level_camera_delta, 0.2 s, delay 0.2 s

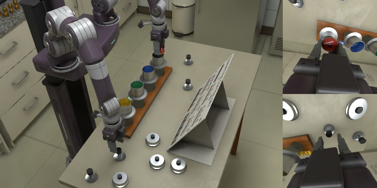R -173 1053 857, 0 100 0, -41 0 -91, 48. L 24 954 1372, -1 100 0, -41 0 -91, 51. Base. Camera 1137, -5 67 74, 100 7 0

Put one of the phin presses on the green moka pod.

R503529502500500500500 L493519509500500500494 B500500500
